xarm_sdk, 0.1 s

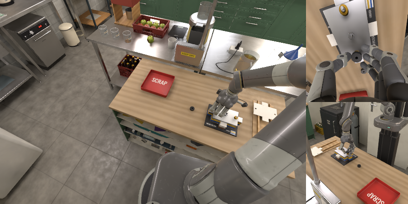R 553 -116 965, 0 0 -100, -91 42 0, 34, tips 0 -29 176, 30 20 177, 0 28 179, -30 22 177. Base. Camera 8 175 1729, 53 14 -83, 26 -97 0
arm.set_servo_cartesian([553.0, -116.3, 965.4, 180.0, 0.2, -115.1])
arm.set_gripper_position(189)
arm.move_thumb(0.0, -28.7, 176.3)
arm.move_index(30.3, 19.8, 177.2)
arm.move_middle(0.0, 28.5, 178.7)
arm.move_ring(-30.3, 22.4, 177.3)
base.move(0.0, 0.0, 0.0)

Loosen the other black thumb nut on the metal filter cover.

arm.set_servo_cartesian([554.2, -116.0, 967.0, 180.0, 0.2, -126.1])
arm.set_gripper_position(253)
arm.move_thumb(0.0, -35.2, 176.3)
arm.move_index(30.3, 30.4, 178.2)
arm.move_middle(0.0, 32.6, 178.7)
arm.move_ring(-30.3, 30.9, 178.3)
